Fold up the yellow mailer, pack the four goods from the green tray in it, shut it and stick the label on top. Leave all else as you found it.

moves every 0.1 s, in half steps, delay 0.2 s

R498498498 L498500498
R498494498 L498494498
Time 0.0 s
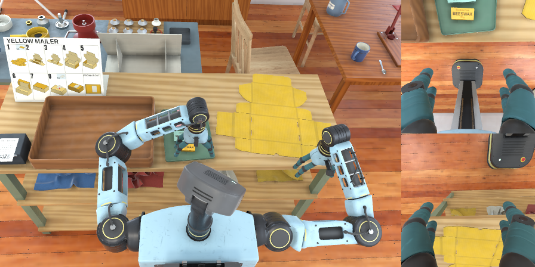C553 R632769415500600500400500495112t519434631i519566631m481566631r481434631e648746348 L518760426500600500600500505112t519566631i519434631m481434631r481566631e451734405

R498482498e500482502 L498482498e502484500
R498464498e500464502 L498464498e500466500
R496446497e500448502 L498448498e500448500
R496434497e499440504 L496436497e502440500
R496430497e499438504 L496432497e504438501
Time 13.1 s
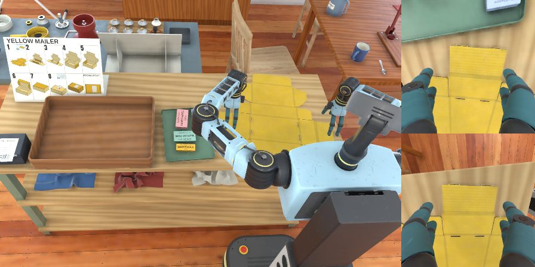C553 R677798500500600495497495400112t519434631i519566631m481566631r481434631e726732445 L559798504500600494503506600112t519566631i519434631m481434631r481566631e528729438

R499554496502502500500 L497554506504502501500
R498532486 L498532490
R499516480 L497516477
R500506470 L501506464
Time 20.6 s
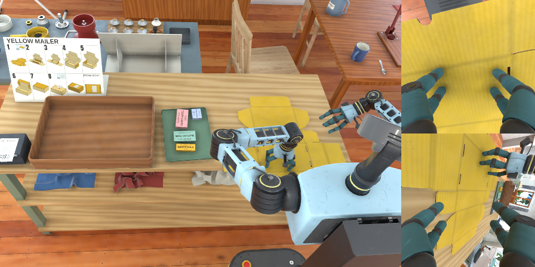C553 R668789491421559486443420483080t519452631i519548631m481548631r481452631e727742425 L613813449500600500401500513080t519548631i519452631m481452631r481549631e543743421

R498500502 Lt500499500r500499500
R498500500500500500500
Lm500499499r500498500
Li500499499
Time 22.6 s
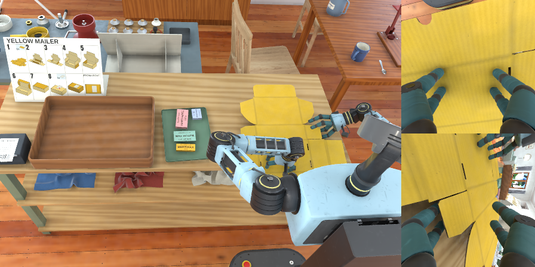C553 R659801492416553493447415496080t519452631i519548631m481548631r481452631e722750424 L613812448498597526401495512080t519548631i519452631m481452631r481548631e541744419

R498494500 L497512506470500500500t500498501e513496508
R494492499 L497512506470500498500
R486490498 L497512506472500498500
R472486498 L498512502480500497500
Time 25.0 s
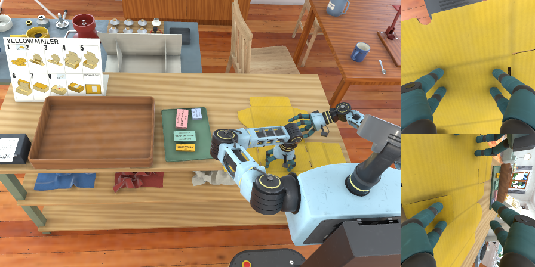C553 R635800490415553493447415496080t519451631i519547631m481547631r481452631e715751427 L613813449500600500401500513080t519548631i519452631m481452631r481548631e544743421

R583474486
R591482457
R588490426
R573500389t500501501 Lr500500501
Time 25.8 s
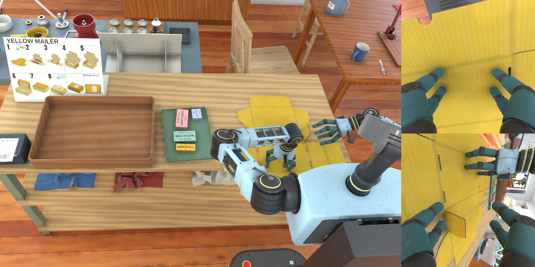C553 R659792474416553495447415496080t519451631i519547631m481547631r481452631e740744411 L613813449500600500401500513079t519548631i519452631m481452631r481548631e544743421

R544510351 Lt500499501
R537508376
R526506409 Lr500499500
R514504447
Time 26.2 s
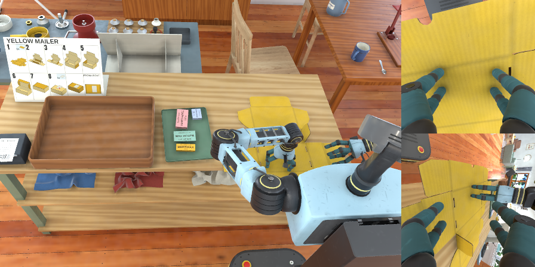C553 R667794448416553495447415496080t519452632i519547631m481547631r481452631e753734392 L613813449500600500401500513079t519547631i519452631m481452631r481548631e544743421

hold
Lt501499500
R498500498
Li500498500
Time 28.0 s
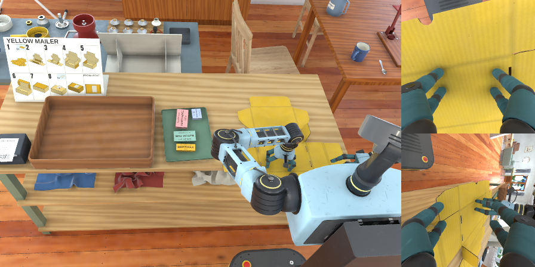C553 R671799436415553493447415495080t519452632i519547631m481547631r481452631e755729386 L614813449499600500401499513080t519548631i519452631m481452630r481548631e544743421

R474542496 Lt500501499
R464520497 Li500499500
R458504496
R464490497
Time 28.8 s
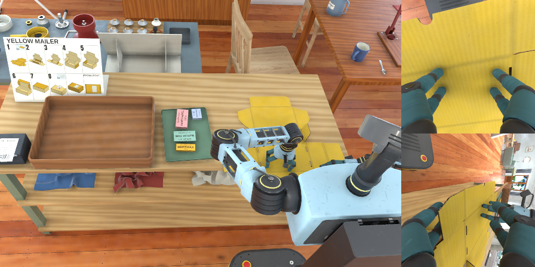C553 R663807435415553493447415496080t519452632i519547631m481547631r481452631e752738391 L614813449500600501401500513080t519548630i519451631m481452631r481548631e544743421

R490462499t500500499 Li500500501
R480468497 Lm500499500
R464472497t500501499
R450478497r500501500 Lt500499500r500501500
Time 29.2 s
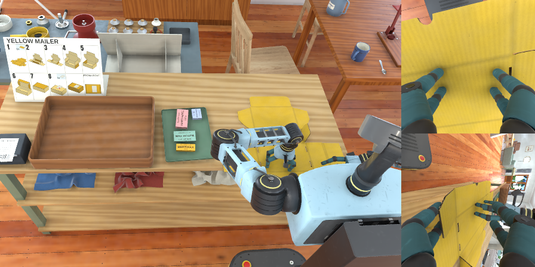C553 R662801435416553493447415496080t519451631i519547631m481547631r481451631e753734390 L614813449500600501401500513081t519549631i519452631m481452631r481548631e544743421

R440482495
R434486494r500502500e488518529
R432492494
R434500494t500501501
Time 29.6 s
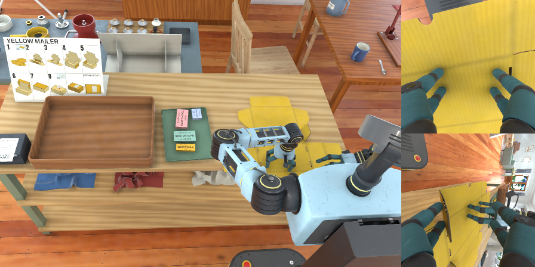C553 R655797435416553493447415496080t519452630i519547631m481547631r481451631e752736392 L614813449500600500401500513081t519549631i519452631m481452631r481548631e544743421

R438512495 Li500501500
R446520494r500502500
R456526496
R468522497t500499500r500502500
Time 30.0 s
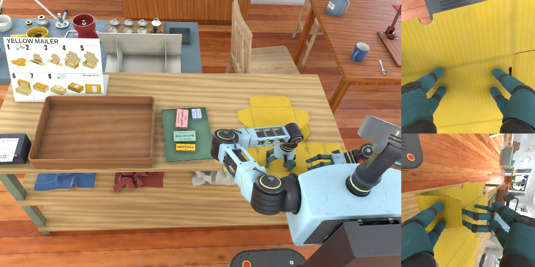C553 R643798434416553493447415496079t519452631i519547631m481547631r481451631e749740397 L614813449500600500401500513081t519548631i519452631m481452631r481548631e544743421

R482516497
R492508499 Li500501500
R496504499r500499501
Lr500501500
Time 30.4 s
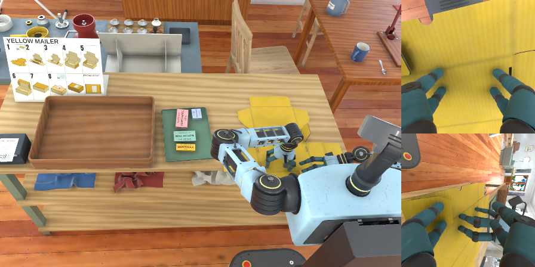C553 R638801433415553493447415496079t519452631i519547631m481547631r481453631e746744401 L614813449500600500401500513081t519548631i519451631m481452631r481548631e544743421

R498502500r500499500
R504492499
R514472500
R526458502 L494504499t500498500
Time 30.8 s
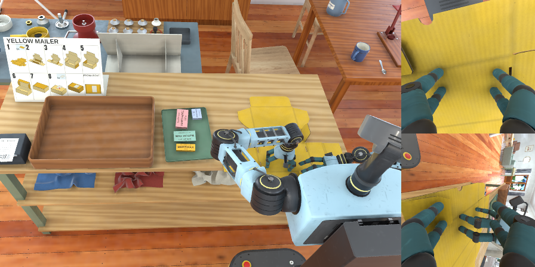C553 R638801433415553493447415496079t519452631i519547631m481547631r481453631e746744401 L614813449500600501401500513081t519548631i519451631m481452631r481548631e544743421

R534458503r500498500 L492490499m500501500
R549466509500500498500 L477470507
R570470516501500494500 L453450515m500501500
R582478534501500480500 L421444529t500501500
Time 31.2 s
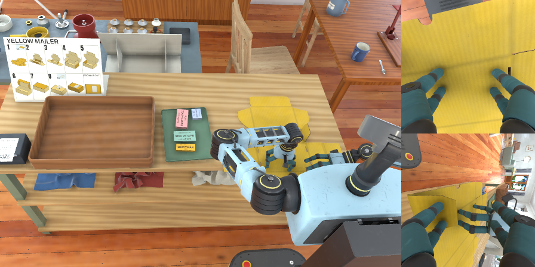C553 R643795434416553493447415496080t519452631i519547631m481547631r481452631e749740398 L613812449500600500401500513079t519547631i519452631m481452631r481548631e543743421

R580490562502498456500r500501500 L389452538501500496500r500499500
R560506586504498432500 L368460547498494484500
R534518600507496412500 L356466547498486461500
R491528586511494409500 L356466545497480437500
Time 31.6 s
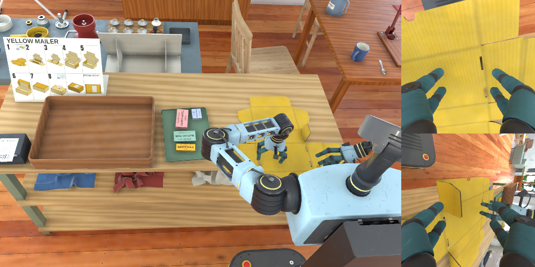C553 R657792441425565493435424494080t519452631i519547631m481547631r481452631e752733394 L599803454502600500401501513079t519547631i519452631m481452631r481548631e535738418

R443532556515488415500 L360466542496474415500
R400536522517482426500 L385464552499474409500
R375540498516478434500r500499500e335528633 L421462567501478413500
R377546486514478444500e330522608 L463464586503486424500
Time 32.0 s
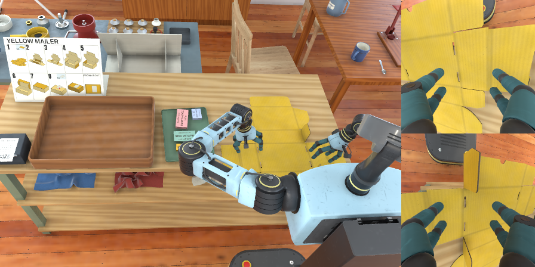C553 R657797454460591494409459488080t519452631i519548631m481548631r481452631e741738412 L579798461532595499405532503079t519548631i519452631m481452631r481548631e516736400

R396554481510480457500 L498466597504492432500
R428558481508486473500 L517472591504496444500
R460554484 L524478572504498456500
R484542487503498494500 L522484546504500472500
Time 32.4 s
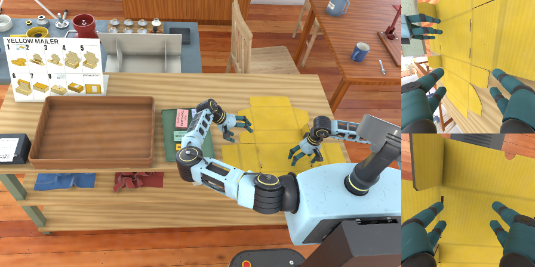C553 R636807452496600498404496474080t519452631i519548631m481548631r481452631e715743431 L570791477575566505434575495079t519548631i519452631m481452631r481548631e515740398

R495526491 L515492520502500486500
R499514494
Rm500501500r500501500
Rt500501500i500501500
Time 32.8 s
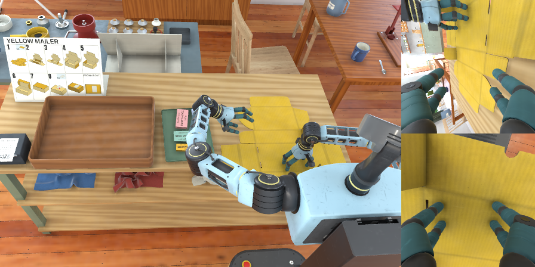C553 R633812451500600500404500472080t519451631i519547631m481547631r481451631e706746433 L573788485585553506447585496079t519548631i519452631m481452631r481548631e523744406

R501514496m500502500
Ri500502500r500502500
hold
R501514496504500499500m500502500 L502506500
R501514494512500500500t500502500i500502500m500503500 L504520503
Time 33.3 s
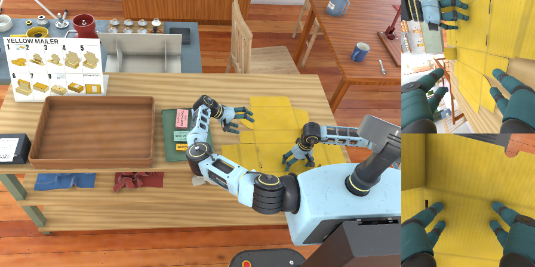C553 R633812451500600500404500472080t518451631i519547631m481547631r481451631e706746433 L573788485585553507447585496079t519548631i519452631m481452631r481548631e524744406

R501514492520500501500r500502500 L504538501
R501514492528500500500 L506552501
R501514492530500500500i500502500r500502501 L504556499
R499514492532500501500t500502501 L504552501
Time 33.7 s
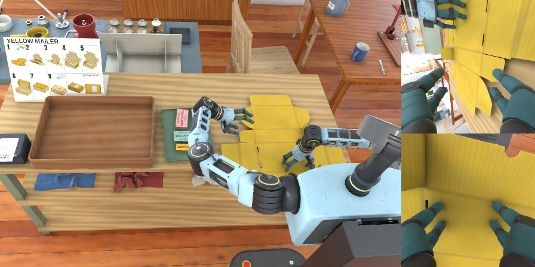C553 R633812451499600508404501472080t518451631i519548631m481547631r481452631e707746433 L573792485585553506447585496079t519548631i519452631m481452631r481548631e525745407

R499514494524500502500m500503500r500502501 L510540499
L520524501
R500514498506500501500i500503501 L532512503
L540504504
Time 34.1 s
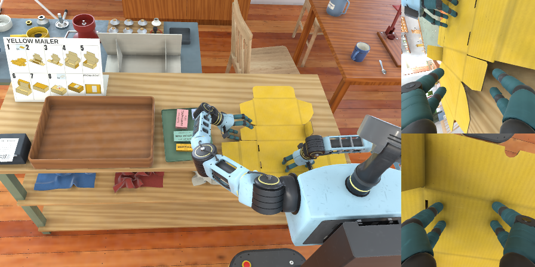C553 R633812450498597525404505473080t518451631i519547631m481548631r481451631e709746432 L575800485585553506447585496079t519548631i519452631m481452631r481548631e529749408

Rt501503501 L538500504
Rm500499500r500503500 L526496502
R500514500496500499500t501504501i500504500r500504500 L514496500
R502514502488500498500m500498500 L506494501
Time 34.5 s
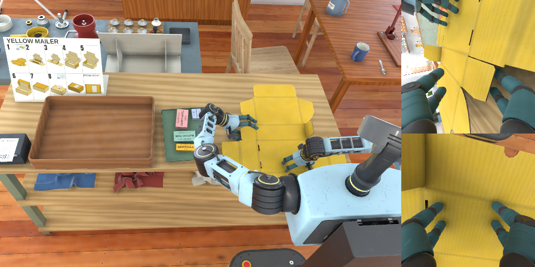C553 R633812450498596526404505473080t518451631i519547631m481550631r481451631e709746432 L581801486585553506447585496079t519548631i519452631m481452631r481548631e530750409

R501514504478500499500 L502494500
R501514504472500498500i500504500 L500494500
R499514504468500499500 L504494501
R499514504470500500500m500497500 L510492499
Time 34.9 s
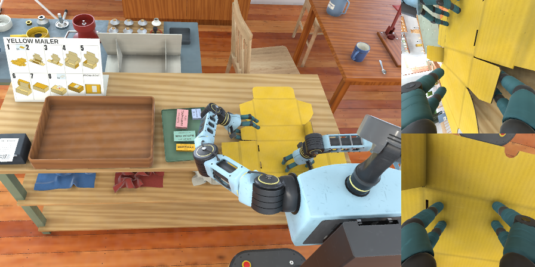C553 R633812450499598518404504472080t519452631i519548631m481550631r481452631e709746432 L582800486585553506447585496079t519548631i519452631m481452631r481548631e530750409

R500514502476500500500t500503500m500497501 L522488499
R500514500486500500500m500496501r500503501 L534484501
L548480501
L558480503
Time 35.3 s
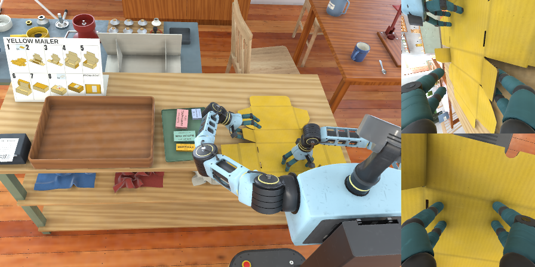C553 R633812451500600501404501471081t519452631i519548631m481550631r481452631e707746433 L584799486585553507447585496080t519548631i519452631m481452631r481548631e530749409

Rt500503500m500496501 L564486503
Rm500495501 L566492504
L566502504
L562512503
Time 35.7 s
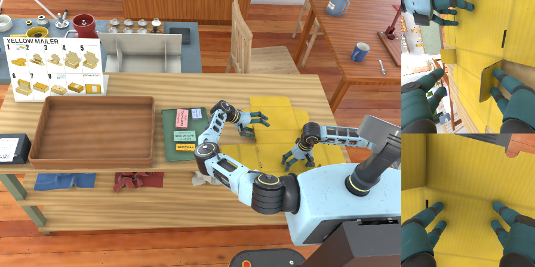C553 R633812451500600500404500471080t519452631i519548631m481549631r481452631e706746433 L593796487584553506447585496080t519548631i519452631m481452631r481548631e531749410

L552520504
Rm500495500 L542526502
Rm500494500 L530524500
Rr500502500 L518518501
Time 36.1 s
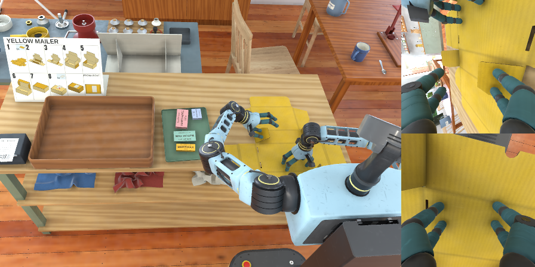C553 R633812451500600500404500471079t519453631i519548631m481549631r481452631e706746433 L603798487584553506447585496079t519548631i519452631m481452631r481548631e535750412

Rt500501501r500502501 L508510499
hold
hold
Lr500501500
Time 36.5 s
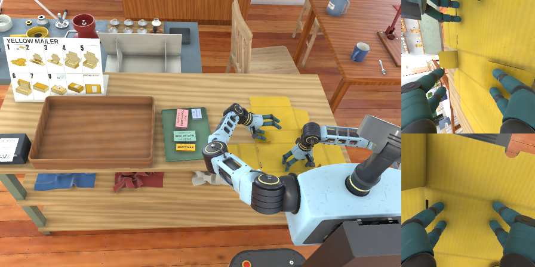C553 R633812451500600500404500471079t519453631i519548631m481547631r481452631e706746433 L606801488585553506447585496079t519548631i519452631m481452631r481547631e538752413

Rm500498501 L494490499
Rr500502500 L484470498t500501500
R502508498t499500500 L472458496
R504498501i500502500 L466460495
